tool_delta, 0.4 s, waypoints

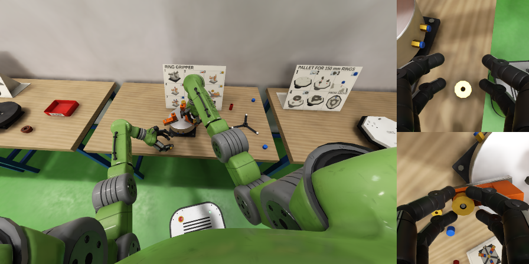R -17 610 492, 0 100 0, -71 0 70, 12, tips 18 -16 146, 18 11 145, -18 25 148, -18 -16 146. L -167 670 380, 74 66 9, 13 0 -99, 46, tips 18 31 147, 18 -31 147, -18 -31 147, -18 31 147. Base. Camera 742, 0 83 56, 100 0 0

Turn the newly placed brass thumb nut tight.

R499501501501501534507t500500500i500507502m500491498r500500500 L500499500500500500501t500500500i500500500m500500500r500500500 B500500500
